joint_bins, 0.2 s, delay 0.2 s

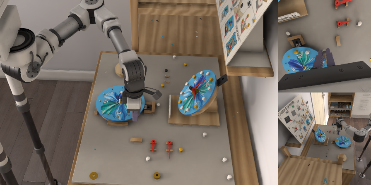R joints -58 97 93 127 87 82 -65, 626 -38 85, 1 -1 -100, -7 -100 1, 13. Torso joints 628. Base. Camera 658 -942 1089, -1 72 -70, 100 1 -1

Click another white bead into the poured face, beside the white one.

124 128 131 131 130 126 129 0 126 128 128 128
